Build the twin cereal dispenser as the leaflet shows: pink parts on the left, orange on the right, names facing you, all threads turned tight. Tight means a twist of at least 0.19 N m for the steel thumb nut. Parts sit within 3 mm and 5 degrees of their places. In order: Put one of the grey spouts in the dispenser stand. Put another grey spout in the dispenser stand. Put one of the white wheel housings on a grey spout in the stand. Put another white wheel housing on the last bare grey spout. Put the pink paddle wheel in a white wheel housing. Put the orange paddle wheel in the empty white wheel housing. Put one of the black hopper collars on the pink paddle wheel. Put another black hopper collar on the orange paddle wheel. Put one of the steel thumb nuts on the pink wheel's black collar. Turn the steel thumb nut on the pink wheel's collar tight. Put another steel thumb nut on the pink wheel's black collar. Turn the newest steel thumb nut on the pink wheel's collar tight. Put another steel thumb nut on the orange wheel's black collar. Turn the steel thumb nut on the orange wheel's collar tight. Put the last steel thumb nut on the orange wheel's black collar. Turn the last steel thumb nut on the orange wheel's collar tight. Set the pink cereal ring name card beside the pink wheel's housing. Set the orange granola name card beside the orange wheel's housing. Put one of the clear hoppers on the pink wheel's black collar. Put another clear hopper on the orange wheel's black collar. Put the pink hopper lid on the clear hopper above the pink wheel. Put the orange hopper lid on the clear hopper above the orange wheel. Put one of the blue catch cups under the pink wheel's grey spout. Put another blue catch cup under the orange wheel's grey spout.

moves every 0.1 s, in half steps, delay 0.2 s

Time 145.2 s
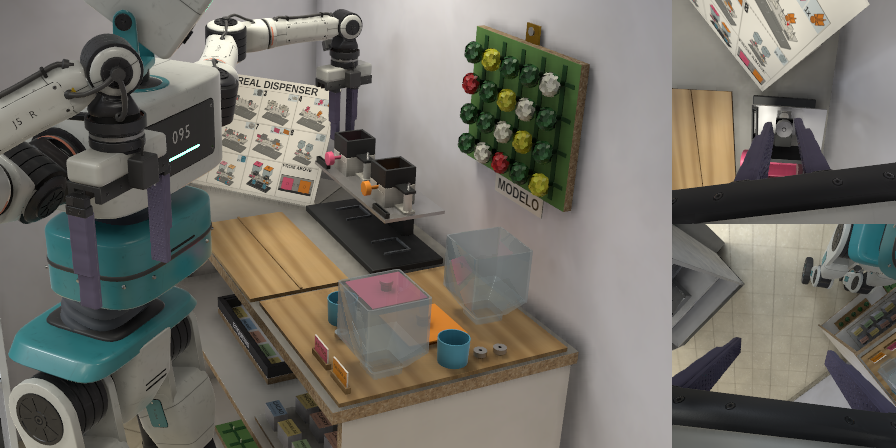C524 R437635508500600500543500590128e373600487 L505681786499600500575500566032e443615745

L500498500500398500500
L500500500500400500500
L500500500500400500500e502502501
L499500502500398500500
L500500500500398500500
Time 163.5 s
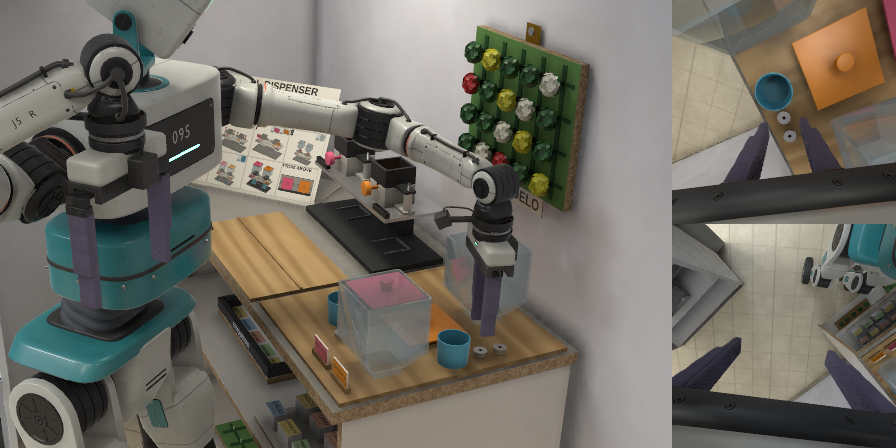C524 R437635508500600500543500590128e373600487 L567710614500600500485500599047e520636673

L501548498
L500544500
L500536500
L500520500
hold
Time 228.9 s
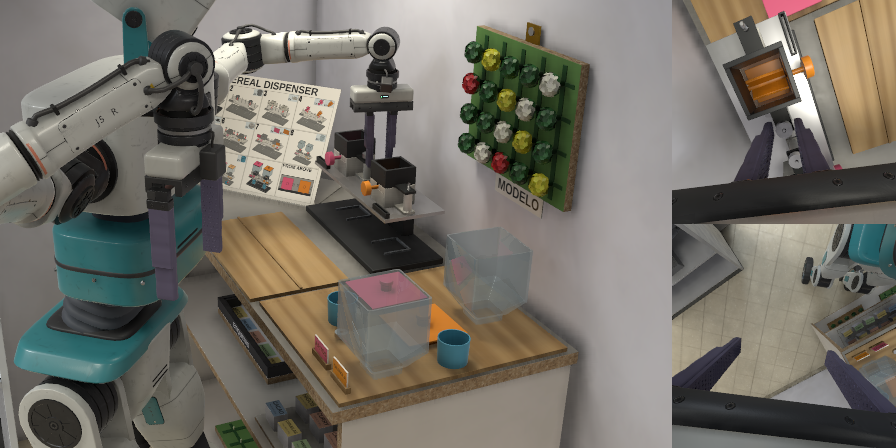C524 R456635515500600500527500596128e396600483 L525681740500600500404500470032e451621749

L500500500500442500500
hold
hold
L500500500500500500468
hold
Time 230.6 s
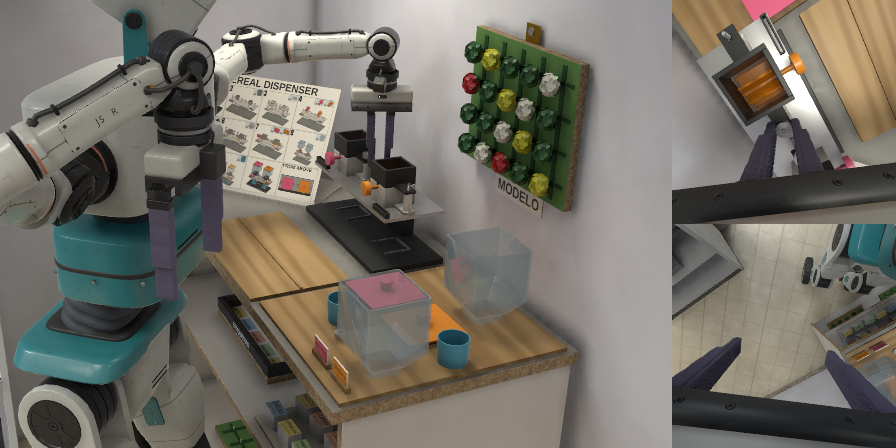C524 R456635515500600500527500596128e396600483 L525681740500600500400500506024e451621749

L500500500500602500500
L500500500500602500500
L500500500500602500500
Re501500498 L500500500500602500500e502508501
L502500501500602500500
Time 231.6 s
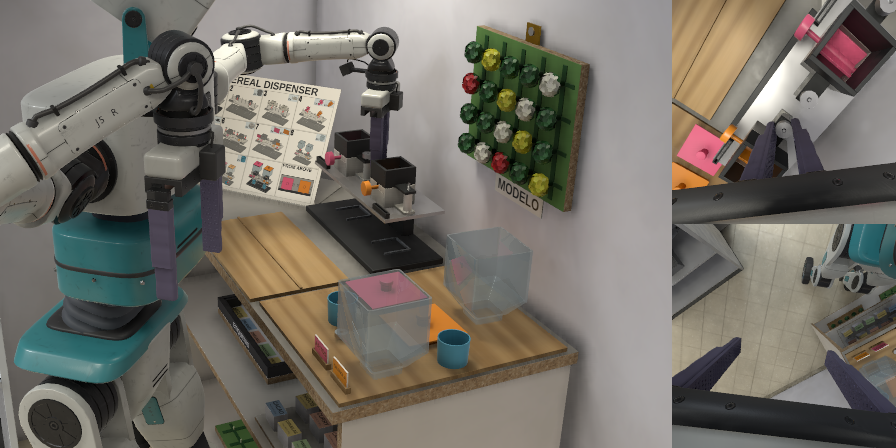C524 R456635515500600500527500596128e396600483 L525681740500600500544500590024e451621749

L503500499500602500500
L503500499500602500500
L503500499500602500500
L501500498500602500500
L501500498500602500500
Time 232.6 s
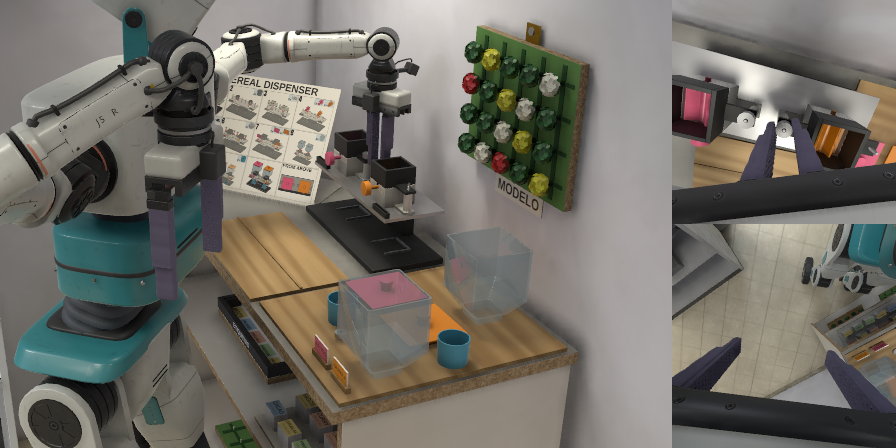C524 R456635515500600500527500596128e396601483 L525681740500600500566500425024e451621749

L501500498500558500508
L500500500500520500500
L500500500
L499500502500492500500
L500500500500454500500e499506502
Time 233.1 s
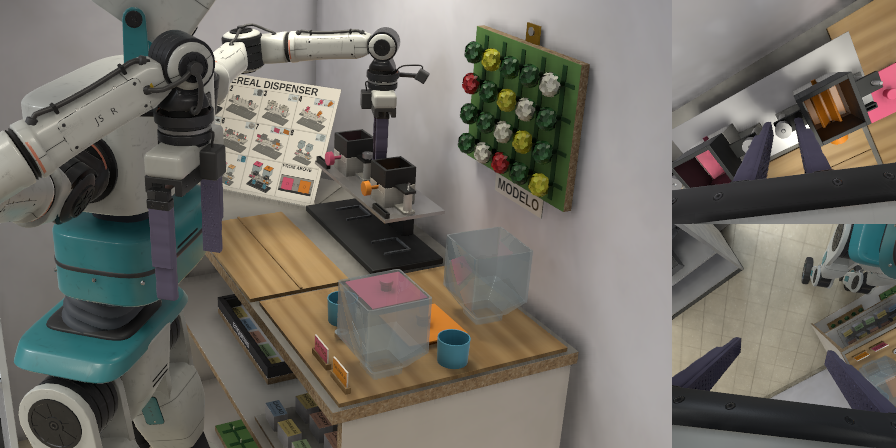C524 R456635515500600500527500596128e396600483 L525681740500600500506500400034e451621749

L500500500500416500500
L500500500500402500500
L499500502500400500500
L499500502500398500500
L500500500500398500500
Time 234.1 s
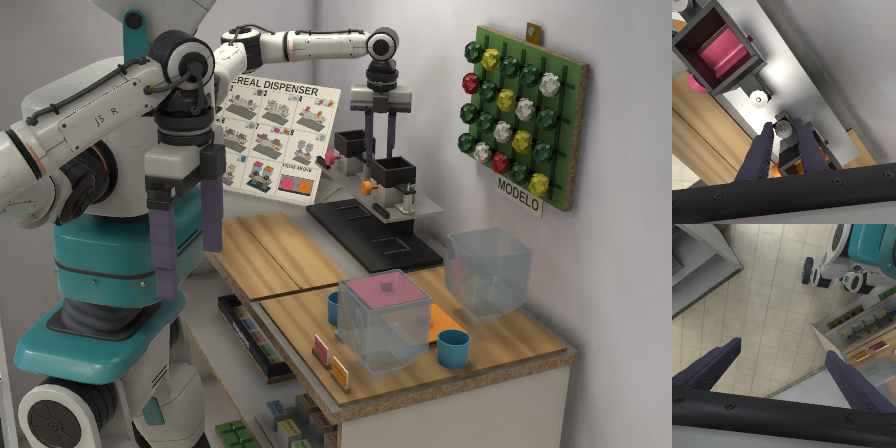C524 R456635515500600500527500596128e396600483 L525681740500600500600500501032e451621749

L500500500500398500500
L497502501500398500500
L500500500500398500500
L501500498500398500500
L501500498500400500500
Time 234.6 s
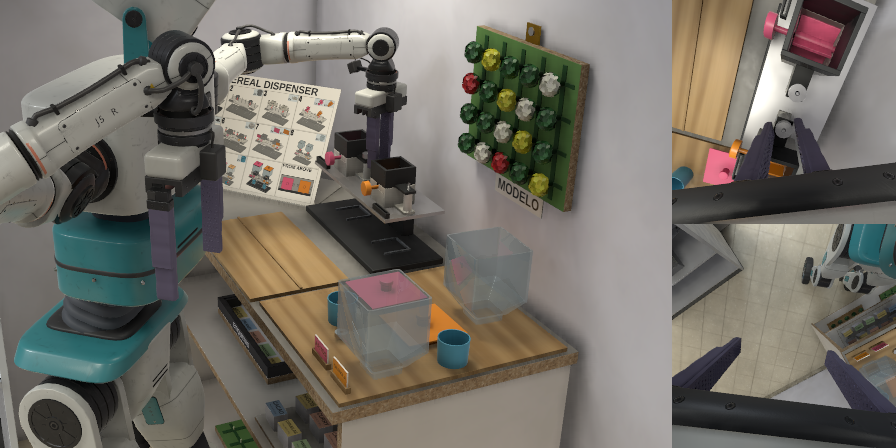C524 R456635515500600500527500596128e396600483 L525681740500600500555500583032e451621749

L500500500500400500500
L500500500498398499500
L500500500498398499500
L500500500499398502500e502504501
L500500500499398502500
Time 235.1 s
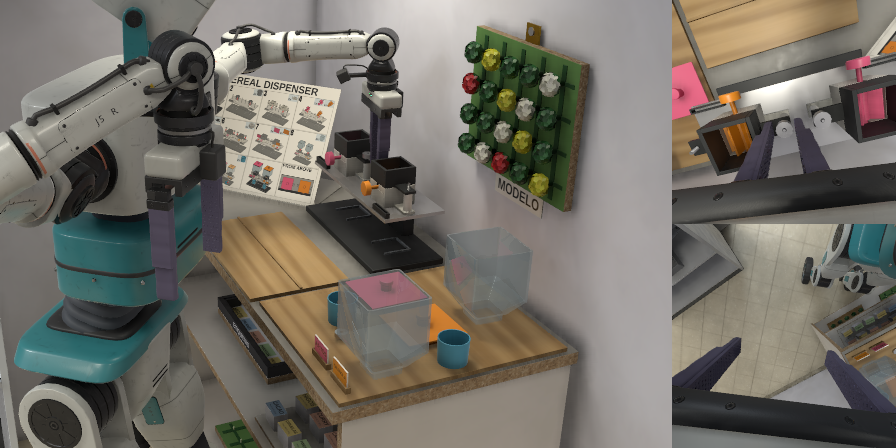C524 R456635515500600500527500596128e396600483 L525681740500600500461500592032e451621749

L500500500500400500500
L500498500500400500500
L500500500500398500500
L501500498500398500500
L501500498500398500500
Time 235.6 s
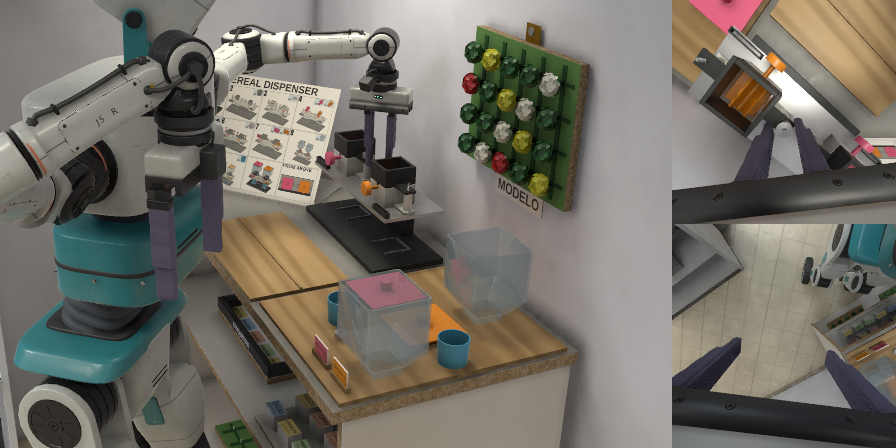C524 R456635515500600500527500596128e396600483 L525681740500600500402500519032e451621749

Re500498500 L500500500500400500500e500506500
L500500500500406500500
L502500501501442498500
L500500500500480500500
hold
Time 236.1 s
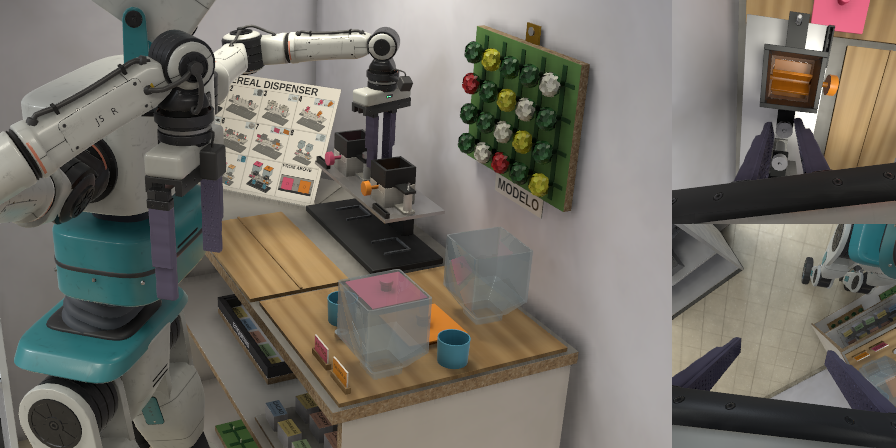C524 R456635515500600500527500596128e396600483 L525681740500600500428500431032e451621749

L500500500500502500468
hold
hold
hold
hold
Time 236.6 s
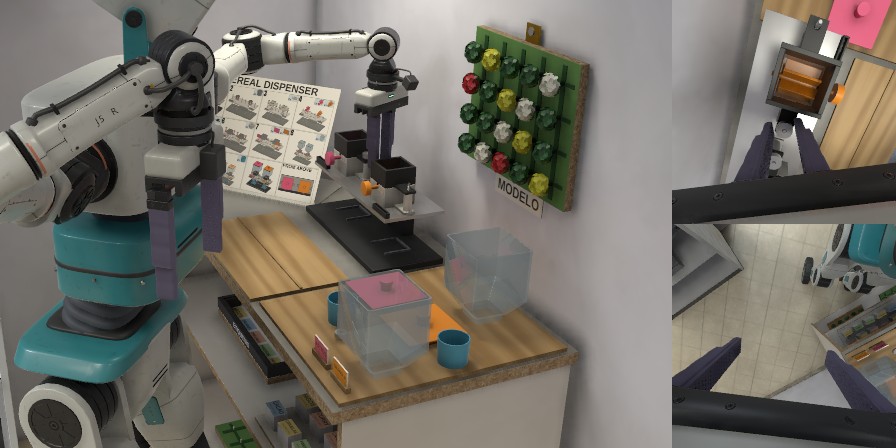C524 R456635515500600500527500596128e396600483 L525681740500600500434500425032e451621749

hold
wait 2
L500500500500544500500
L500500500500590500500
L500500500500606500500
L500500500500606500500
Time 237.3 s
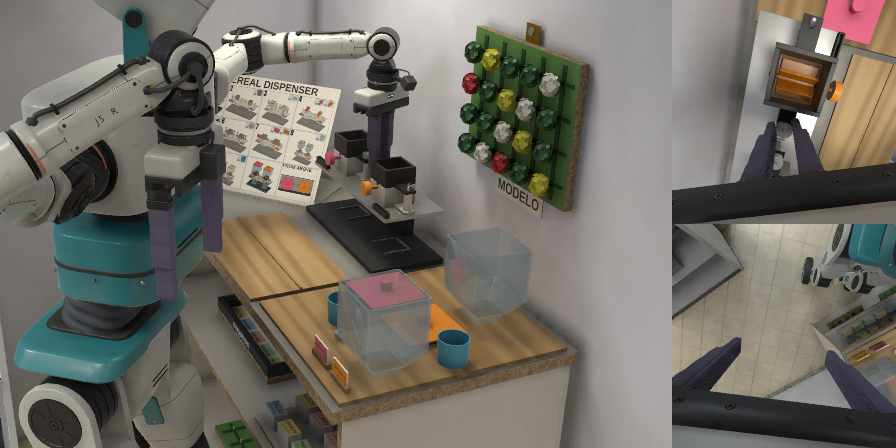C524 R456635515500600500527500596128e396600483 L525681740500600500424500435024e451621749

L500500500500606500500
L500500500500606500500
L502500501500606500500
L502500501500606500500
L502500501500606500500e499504502
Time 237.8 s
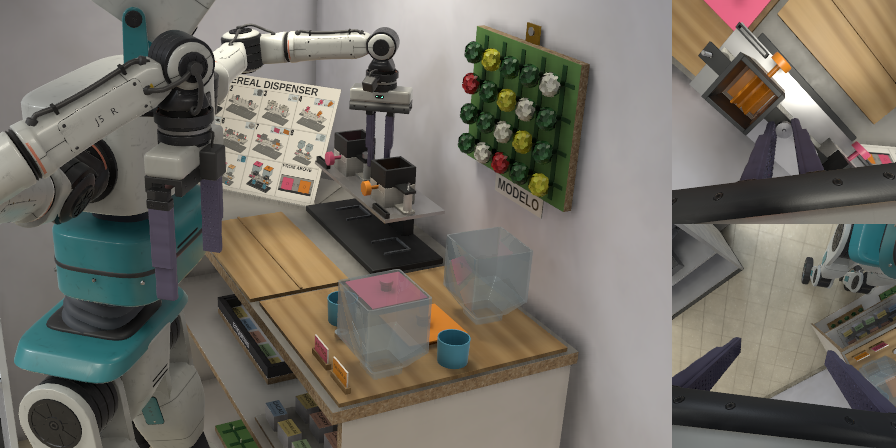C524 R456635515500600500527500596128e396600483 L525681740500600500405500531024e451621749

L502500501500606500500
L502500501500606500500
L502500501500606500500
L502500501500606500500
L503500499500606500500
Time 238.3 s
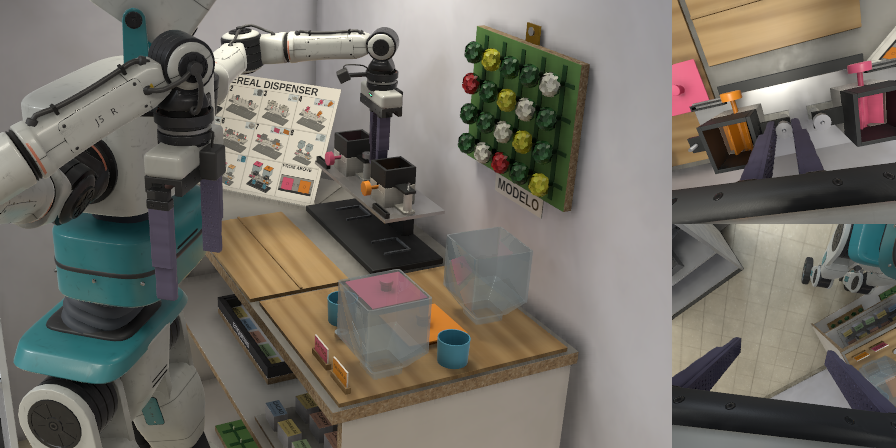C524 R456635515500600500527500596128e396600483 L525681740500600500477500597024e451621749

L503500499500606500500
Re500498500 L503500499500606500500e500506500
L503500499498606499500
L503500499498606499500
L500500500500606500500
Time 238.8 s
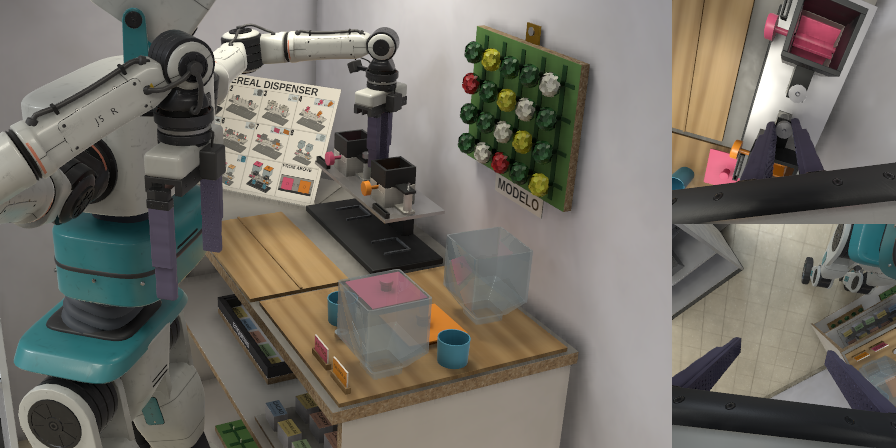C524 R456635515500600500527500596128e396600483 L525681740500600500571500571024e451621749

L502500501501606498500
L502500501501606498500
L502500501500608500500
L503500499500610500500
L501500498500602500500
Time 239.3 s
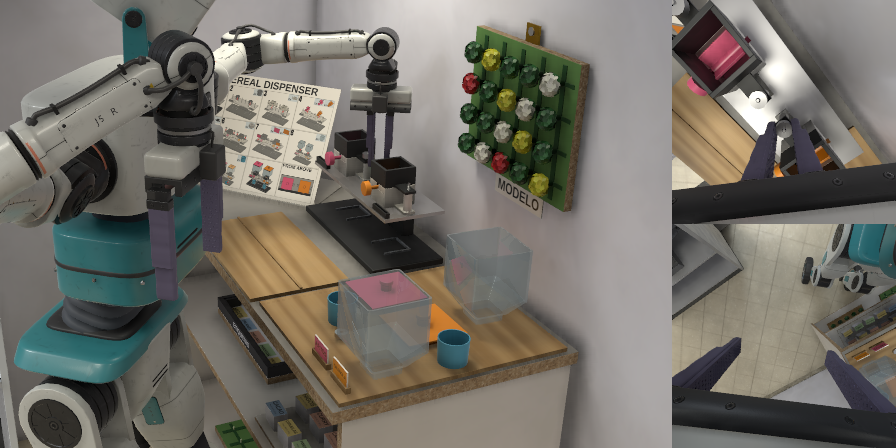C524 R456635515500600500527500596128e396600483 L525681740500600500598500478023e451621749

L501500498501564498500
hold
hold
hold
L501500498500534500500
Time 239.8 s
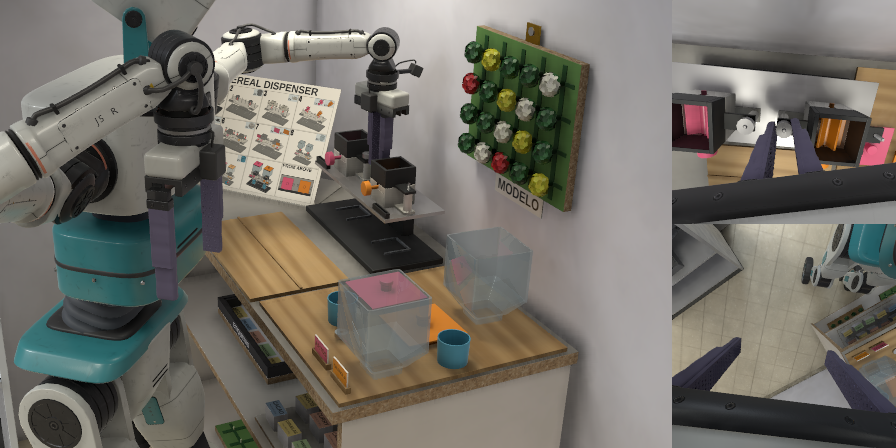C524 R456635515500600500527500596128e396600483 L525681740500600500560500420023e451621749

L501500498500564500500
L501500498500548500500e502506501
hold
hold
hold
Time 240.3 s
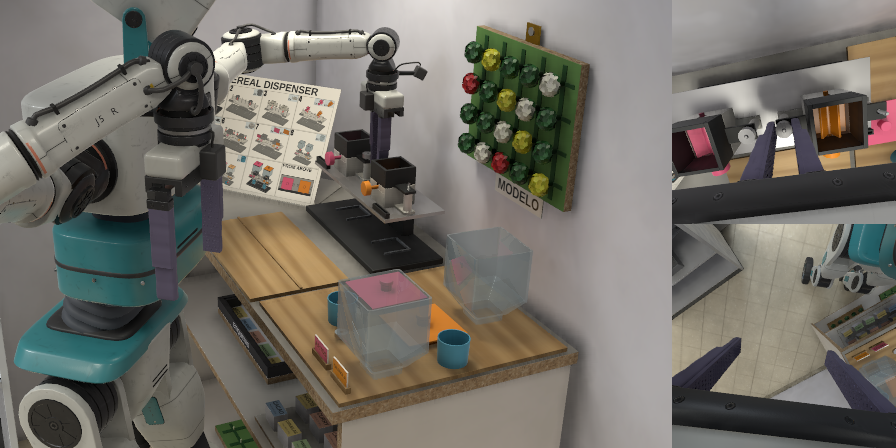C524 R456635515500600500527500596128e396600483 L525681740500600501535501406024e451621749

L500500500497502501515
hold
L500500500500502500500
hold
hold
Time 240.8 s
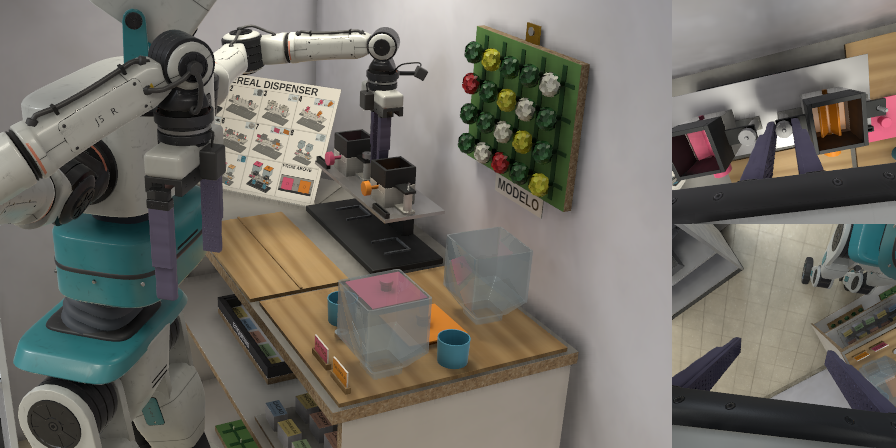C524 R456635515500600500527500596128e396600483 L525681740500600500534500406024e451621749

hold
hold
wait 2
L500480500
L499458497
L499442486500494500500
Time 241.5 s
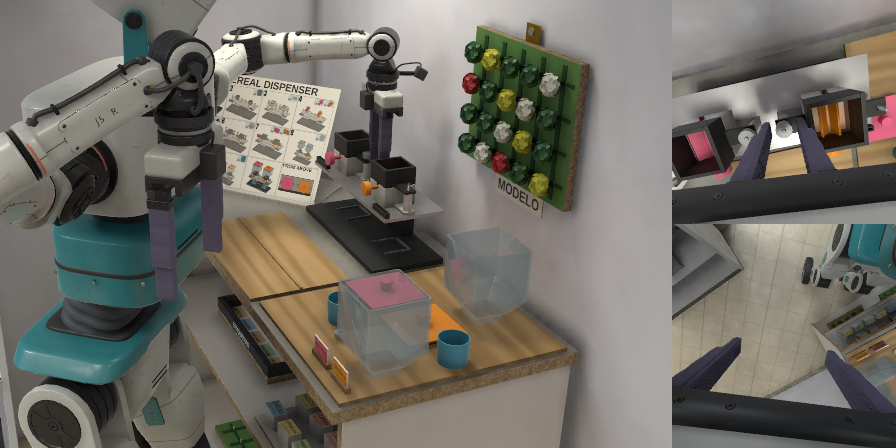C524 R456635515500600500527500596128e396600483 L525681740500600500533500406039e451621749

L496436472500488500500
L490446443500480500500
L485464416500472500500
L483480404499468502500
L483492401499466502503
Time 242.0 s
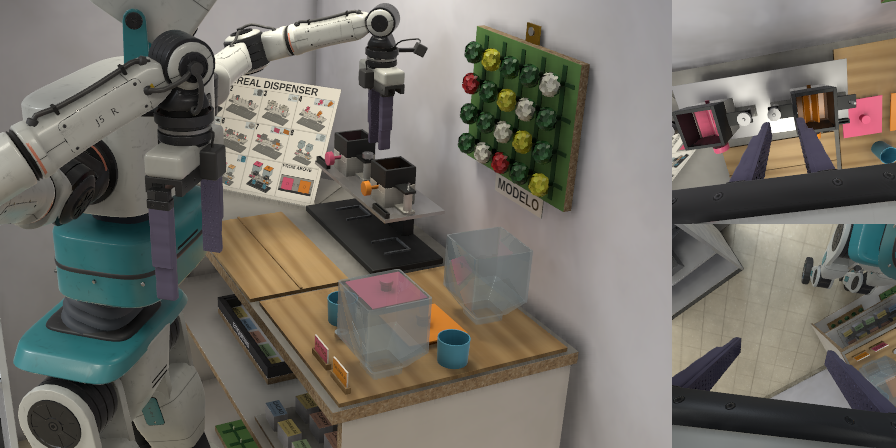C524 R456635515500600500527500596128e396600483 L524666733501600500542500409039e454621748

L482498398499466502500
L482500398499466502504
L482502398499466502500e543494484
L482502398497466501500e546490481
Re497498501 L482502398497466501500e551492477
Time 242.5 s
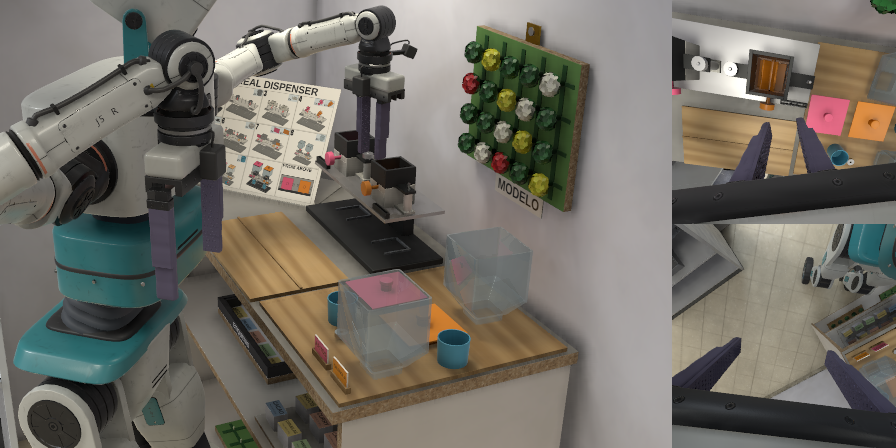C524 R456635515500600500527500596128e396600483 L519664705501600501568500427043e461621746

L482502398497466501500e558494470
L484502399499466502500
L481512400499466502503
L482526403497466501500
L485540409497466501500
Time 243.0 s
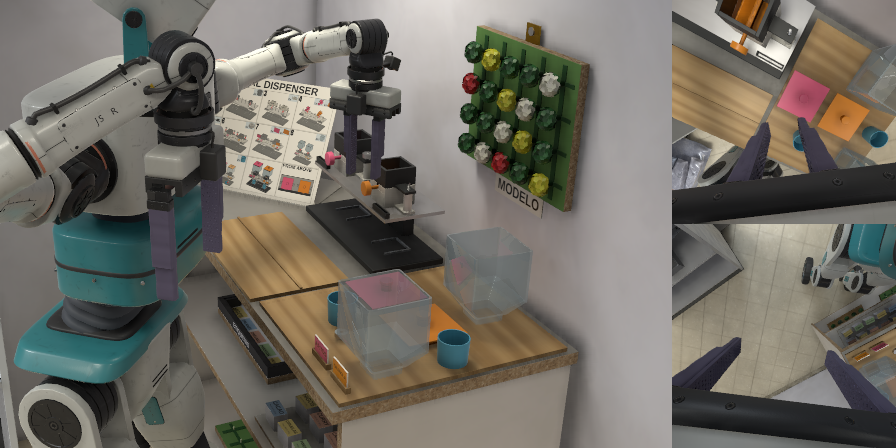C524 R456635515500600500527500596128e396600483 L514664677500600501588500453043e477619738

L486556419500470500500
L486568426500472500500e545516457
L489574433497474501500e536516459
Re500500500 L491580438497476501500e534526460
L491582441498476499500
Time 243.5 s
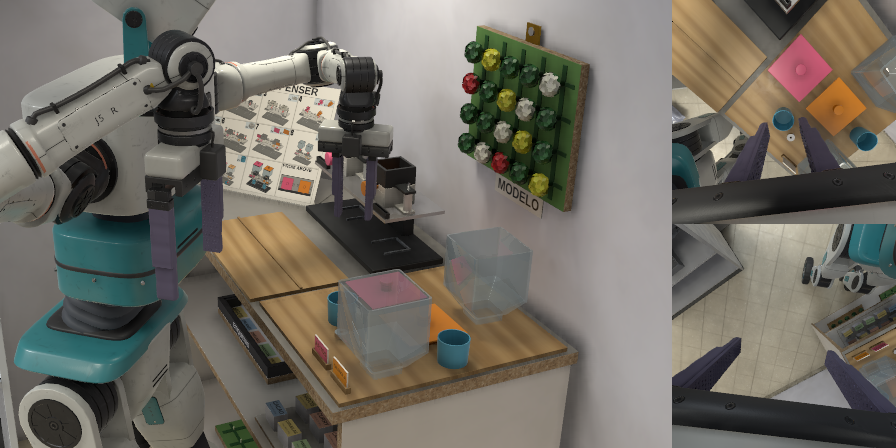C524 R456635515500600500527500596128e396599483 L509677653500600501598500481046e493621724

L490582440498476499500
L490578440498476499500
L491574445498478499500
L494560456498482499500
L495542469498488499500
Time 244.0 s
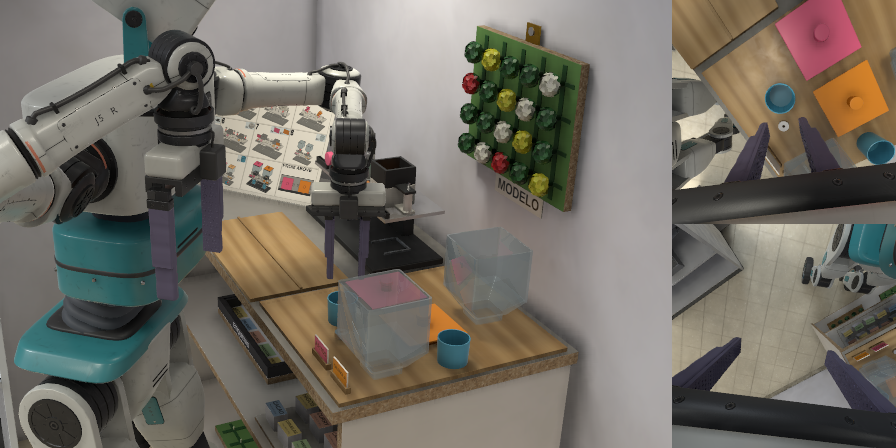C524 R456635515500600500527500596128e396599483 L506699636499600501600500505046e502631710

L498522485498494499500
L499506497
hold
hold
L500520500
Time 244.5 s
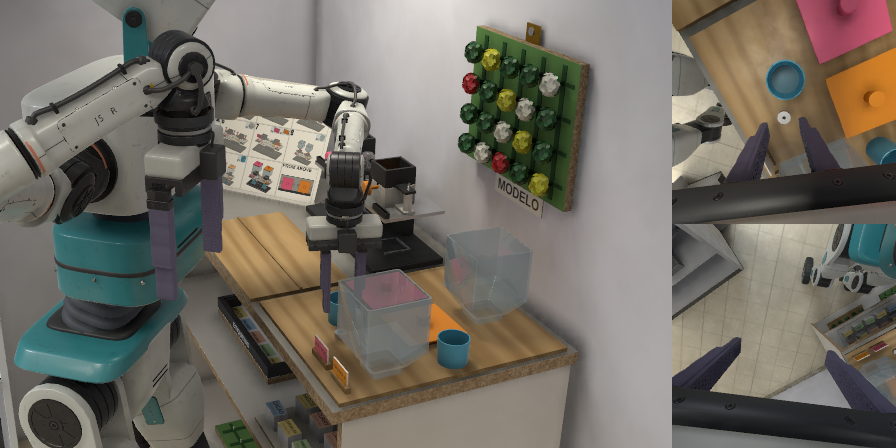C524 R456635515500600500527500596128e396599483 L505709628500600500599500515046e505637703

L500542500
L500548500
L501546498
L501542498
L500536500
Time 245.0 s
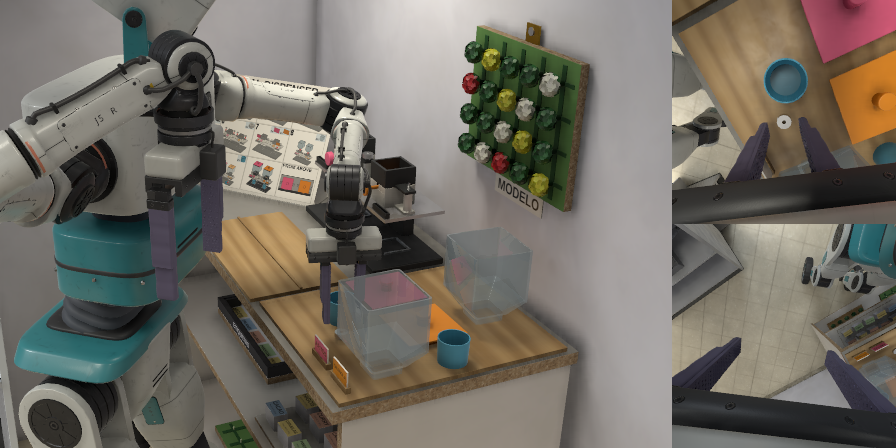C524 R456635515500600500527500596128e396600483 L505717628500600500599500515046e504640703

L500520500
L499506502
hold
L500500500500500500460
L500500500500500500460
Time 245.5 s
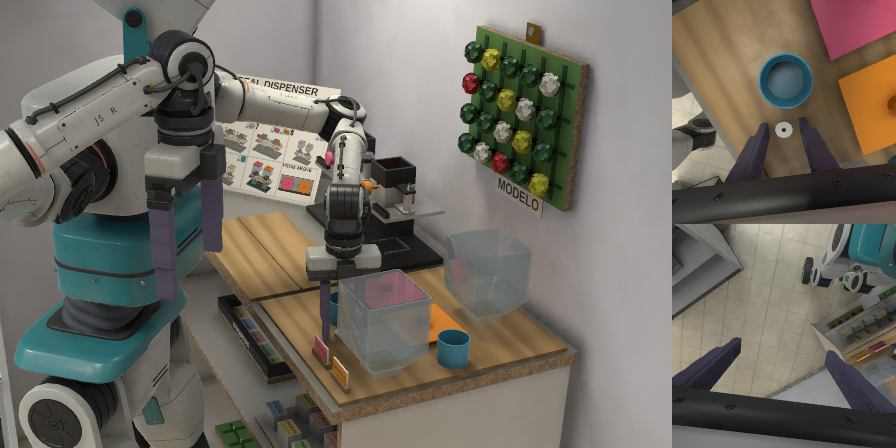C524 R456635515500600500527500596128e396600483 L505724628500600500599500514046e503644702

L500500500500500500460
hold
L500500500500500500469
hold
hold
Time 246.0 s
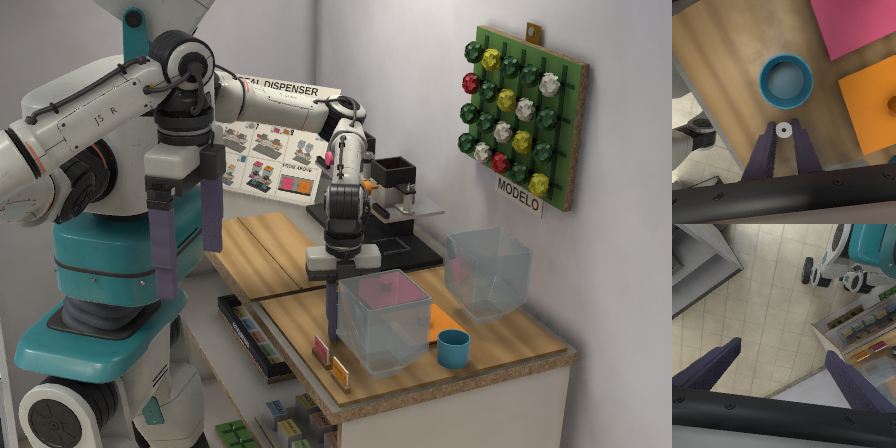C524 R456635515500600500527500596128e396600483 L505724628500600500599500514022e503644703

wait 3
L503476507500496500500e502482508
L506448513500492500500e502468515
L510426522500486500500
L514414534500480500500
L516408540502478501500
L516406540502476501500
